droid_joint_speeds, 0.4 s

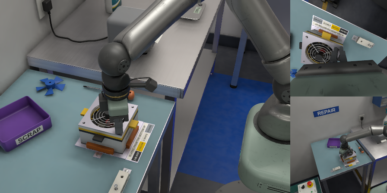R joints 8 35 56 98 -32 64 -149, 475 275 899, 0 0 -100, -45 89 0, 7. Torso joints 398. Base. Camera 191 894 1586, 24 -72 -65, -95 -32 0

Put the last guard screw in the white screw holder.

[0.01, -0.01, 0.01, -0.02, 0.01, 0.03, -0.03, 1.00, 0.000, 0.000, 0.000, 0.000]
